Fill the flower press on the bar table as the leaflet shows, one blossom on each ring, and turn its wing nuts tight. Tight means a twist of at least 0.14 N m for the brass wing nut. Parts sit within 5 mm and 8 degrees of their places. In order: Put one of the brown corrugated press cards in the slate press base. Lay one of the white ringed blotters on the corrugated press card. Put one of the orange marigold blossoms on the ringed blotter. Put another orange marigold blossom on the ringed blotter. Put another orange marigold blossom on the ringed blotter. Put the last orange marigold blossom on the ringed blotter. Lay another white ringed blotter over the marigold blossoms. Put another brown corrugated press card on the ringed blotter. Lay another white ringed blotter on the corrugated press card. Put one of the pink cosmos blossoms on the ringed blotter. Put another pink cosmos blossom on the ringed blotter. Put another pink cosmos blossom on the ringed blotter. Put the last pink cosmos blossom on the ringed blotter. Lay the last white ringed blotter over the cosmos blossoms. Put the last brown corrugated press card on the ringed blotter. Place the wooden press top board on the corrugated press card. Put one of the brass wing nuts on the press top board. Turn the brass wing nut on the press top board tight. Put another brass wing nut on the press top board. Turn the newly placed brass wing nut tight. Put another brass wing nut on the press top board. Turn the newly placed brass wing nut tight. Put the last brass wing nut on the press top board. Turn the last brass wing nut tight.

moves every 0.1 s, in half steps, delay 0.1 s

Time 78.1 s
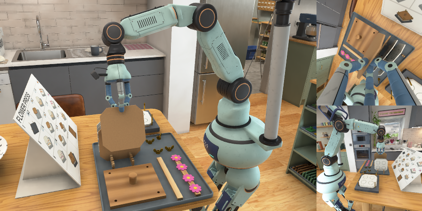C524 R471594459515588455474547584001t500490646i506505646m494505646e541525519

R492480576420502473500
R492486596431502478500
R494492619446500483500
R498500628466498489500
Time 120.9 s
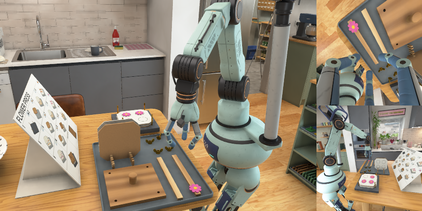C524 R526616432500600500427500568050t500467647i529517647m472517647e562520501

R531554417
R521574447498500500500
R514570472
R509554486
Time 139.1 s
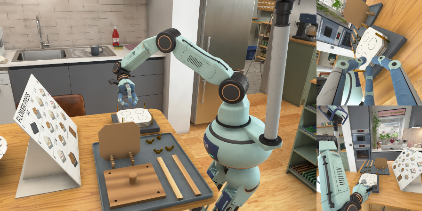C524 R468631551527542413487591540017t500484646i514508647m486508646e515555570

R503450495536498514500
R502444490553492521500
R503434486563478531500
R501426484568464538500
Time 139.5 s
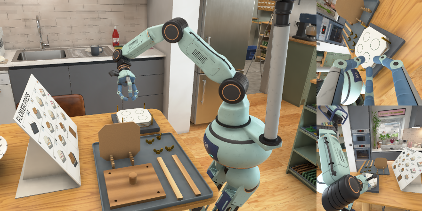C524 R468621550523564427477577560024t500480646i517510647m483510646e523541562

R502420482572450546500
R503422476571440549500
R505434456558430545500
R504450429544418536500
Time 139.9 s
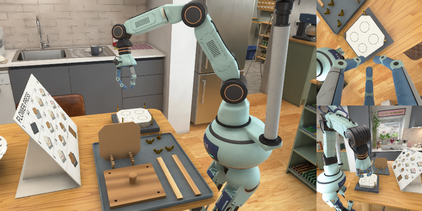C524 R468604547509598484430518569024t500480646i517510647m483510646e547519539

R502474400522404521500
R501492378507396507500
R500500369500394500500
R501502367498396498500
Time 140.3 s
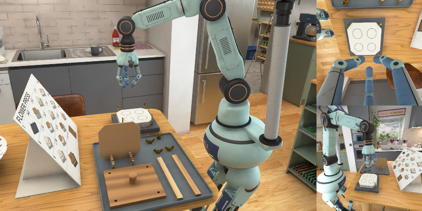C524 R469599528499600501401499513024t500480646i517510647m483510646e553516532

R503502368498396498500
R503502368498394498500
R503502366498392498500
R501502367498394498500
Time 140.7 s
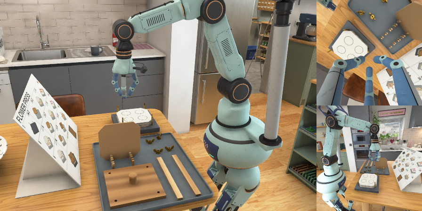C524 R469599499499600502422501438024t500480646i517510647m483510646e550519524

R501502376496400497500
R501502386496408499500
R501502404498422500500
R502502421498436500500
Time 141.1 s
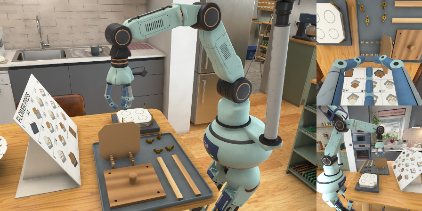C524 R469599468500600501495501400024t500480646i517510647m483510646e542526511

R502500439498452500500
R501500457498466500500
R500500480498484500500
hold
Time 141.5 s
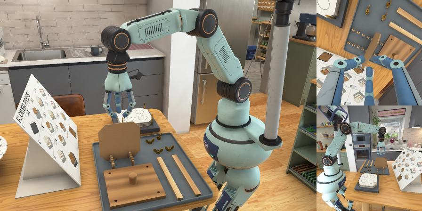C524 R469599457500600501526501403024t500480646i517510647m483510646e540529506

R500500500500500500500
hold
hold
R497516504500498500500
R497532505
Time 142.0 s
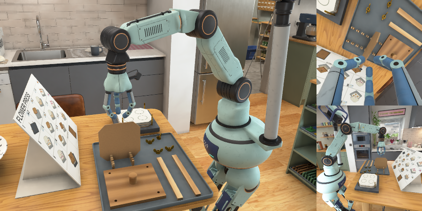C524 R469599456500600501528501404024t500480646i517510647m483510646e540530506

R499536504498498500500
R500534502t500505500i496497500m504498500
R500530500
R500526500t500505500i496497500m504498500
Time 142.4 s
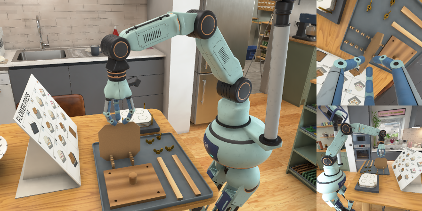C524 R469607457500600500530500405021t500482647i516509647m484510647e539530506

R500516500t500505500i495497500m504497500
Rt500505500i495498500m504497500
Rt500505500i495498500m504497500
R500500500t500505500i495497500m505497500
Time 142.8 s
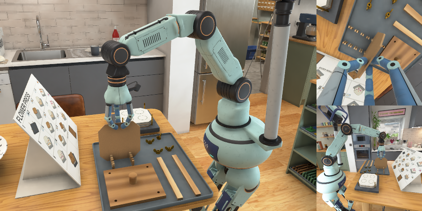C524 R469610457500600500530500405010t500487647i511506647m488507647e538531505

Rt500499500i499499500m505497500
Ri500499499m505497499
Rt500499499m506496499
Rt500506498i494496497m504497497
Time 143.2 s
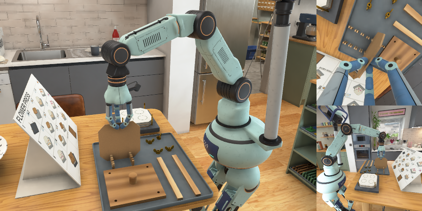C524 R469610457500600500530500405006t500487647i509506647m492505648e538531506

Rt500511496i489494495m508495494
Rt500514494i485491492m512492491
R500496500m513491491
R500476500i488491492m513491491
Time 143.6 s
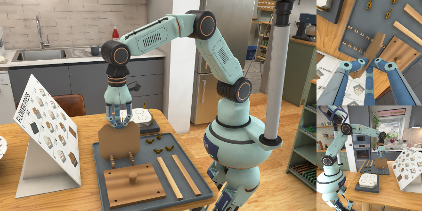C524 R469610457500600500530500405001t500490647i506505646m494505646e538531506

R500456502504500503500
R501446515517500506500
R502446529536500512500
R503464546558500518500
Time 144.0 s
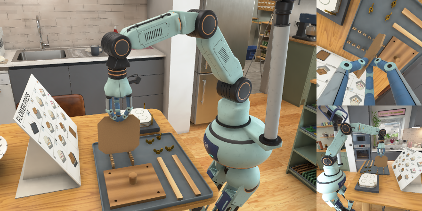C524 R469601459497600509530509405001t500489647i506505646m494505646e541530504

R505480564575500524500
R509488577583500525500
R514492591584500528500
R521506604577500524500
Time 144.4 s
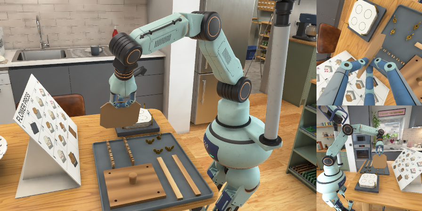C524 R470595476482579559523561425001t500489647i506505646m494505646e543531498

R530522614565500520500
R535538616546498516500
R535550605529498510500
R533550588518500504500
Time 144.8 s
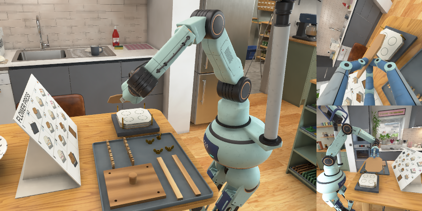C524 R476600500472546584513589456001t500489647i506505646m494505646e546527502

R524540562508502502500
R514524533
hold
hold
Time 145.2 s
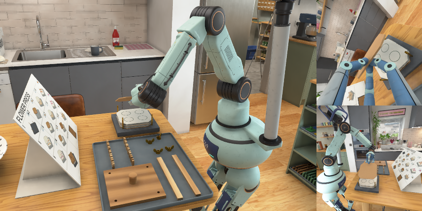C524 R481607512472541587512591461001t500489647i506505646m494505646e546527504

hold
Rt499512493m512492492
hold
hold
R498518502503502496500t499511494m510493493
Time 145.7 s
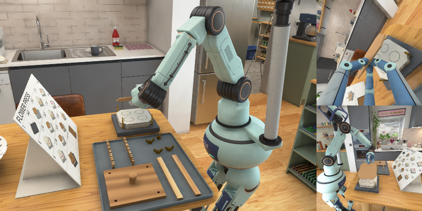C524 R481607511472541587512591461001t500490647i506505646m494505646e546527504

R495538503503504495500t499511495i490492493m509493494
R496546501503502496500t499510495m508494495
R500546500t499510495i491493494
R502544498t499510495
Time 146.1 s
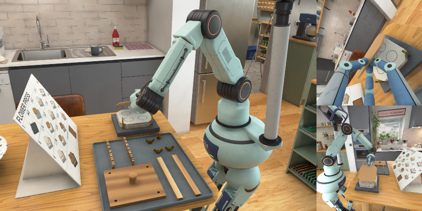C524 R480615512475540588514592462001t500489647i506505646m494505646e541531500

R501540496t499510495m507494495
R501538494t499510495i492493494
R502538492
R502536492t499510495
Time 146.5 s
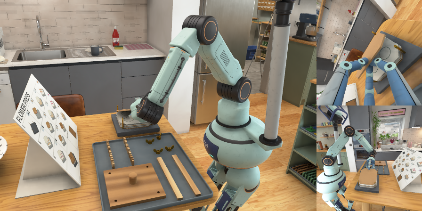C524 R480623511475540588514592463001t500489647i506505646m493505646e539535497

R501536494t499509496m507495496
R503532496t499509496
R503528496t499507497i494494496m505496497
R501518496t500502499i498498499m502498499
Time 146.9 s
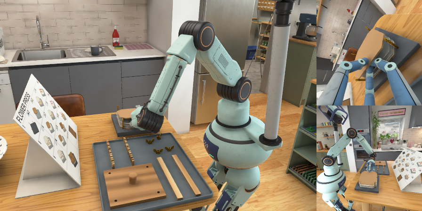C524 R481631510475540588513592463002t500490647i506506646m493505647e536539494

R500510498t500499500i501500500m499500500
Rt500497500i503501500m497502500
Rt500495500i504502500m495503500
R501502494t500495500i507503500m493503500
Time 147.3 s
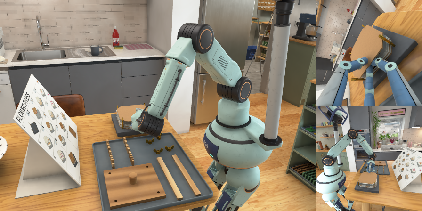C524 R481633509475540588513592463005t500487647i507506647m492505647e535541493

R505500487t500496499i508503500m492504500
R509496477i508503500m493504500
R512494472t500501500m495504501
R509498475i501500500m498501500
